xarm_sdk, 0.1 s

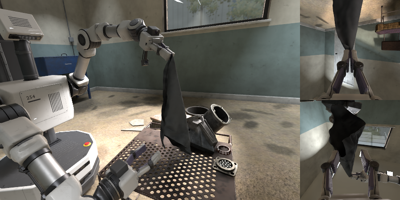R 773 -75 520, 27 95 14, -96 28 0, 50. L 799 48 808, 75 -47 -47, 54 84 1, 1. Camera 957 -412 814, -43 85 -30, 90 43 -6
right.set_servo_cartesian([772.6, -74.9, 520.1, -2.1, 82.1, 71.9])
right.set_gripper_position(441)
left.set_servo_cartesian([799.4, 47.9, 808.0, 179.0, 62.0, 146.6])
left.set_gripper_position(12)

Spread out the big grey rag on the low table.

right.set_servo_cartesian([784.0, -52.3, 523.9, -0.2, 82.8, 72.8])
right.set_gripper_position(494)
left.set_servo_cartesian([799.2, 47.8, 808.2, 179.1, 62.0, 146.8])
left.set_gripper_position(0)
